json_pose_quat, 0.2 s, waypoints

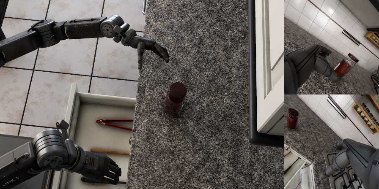R 557 -146 612, 0 0 -100, 100 0 0, 81, tips 13 -10 103, 18 89 104, 3 90 105, -11 90 102, -24 88 86. L 677 293 419, 40 -90 -18, -92 -39 -7, 81, tips 13 10 103, 18 -89 104, 3 -90 105, -11 -90 102, -24 -88 86. Camera 653 -415 1697, 0 41 -91, 99 10 4
{"right": {"position": [0.557, -0.146, 0.612], "rotation": [0.000, 0.707, 0.707, -0.001], "gripper": 0.081, "thumb": [0.013, -0.010, 0.103], "index": [0.018, 0.089, 0.104], "middle": [0.003, 0.090, 0.105], "ring": [-0.011, 0.090, 0.102], "little": [-0.024, 0.088, 0.086]}, "left": {"position": [0.677, 0.293, 0.419], "rotation": [0.330, 0.629, -0.440, 0.549], "gripper": 0.081, "thumb": [0.013, 0.010, 0.103], "index": [0.018, -0.089, 0.104], "middle": [0.003, -0.090, 0.105], "ring": [-0.011, -0.090, 0.102], "little": [-0.024, -0.088, 0.086]}}

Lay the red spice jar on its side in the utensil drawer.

{"right": {"rotation": [0.000, 0.707, 0.707, 0.000]}, "left": {"position": [0.720, 0.274, 0.404], "rotation": [0.369, 0.616, -0.417, 0.558]}}
